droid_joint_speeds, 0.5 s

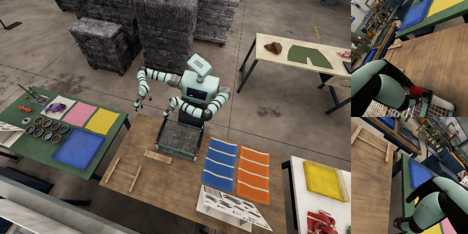R joints -3 96 27 123 102 -103 98, 408 -442 1088, 1 0 -100, 85 -53 0, 21, tips 13 16 105, 13 63 105, 5 37 62. L joints 105 7 -78 97 83 -91 111, 353 -211 995, 0 0 -100, -83 56 0, 4, tips 13 -28 104, 13 -53 105, 5 -37 53. Torso joints 250. Base. Camera 1002 70 2125, -51 -15 -85, -32 95 2

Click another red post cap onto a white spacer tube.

[0.00, 0.00, 0.00, 0.00, 0.00, 0.00, 0.00, 0.74, 0.000, 0.000, 0.000, 0.000, 0.000, 0.000, 0.000, 0.000, 0.000, -0.03, -0.01, -0.03, -0.01, -0.05, 0.02, -0.01, 1.00, 0.000, 0.000, 0.000, 0.000, 0.000, 0.000, 0.000, 0.000, 0.000, 0.000, 0.000, 0.000, 0.000]
